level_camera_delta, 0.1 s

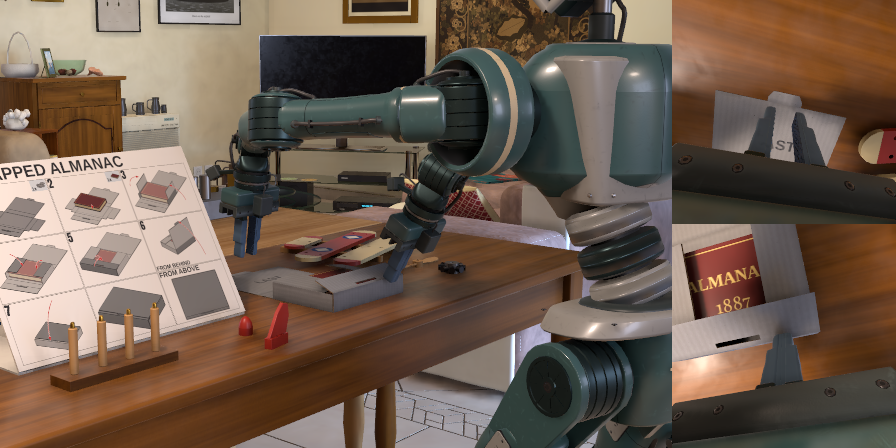R 98 403 1763, -36 88 31, 65 0 76, 0. L -170 393 1924, -10 99 9, 65 0 76, 21. Base. Camera 445, 0 18 98, 100 0 0

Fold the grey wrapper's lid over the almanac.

R499509502499500499501 L477515520502500502487 B500500500
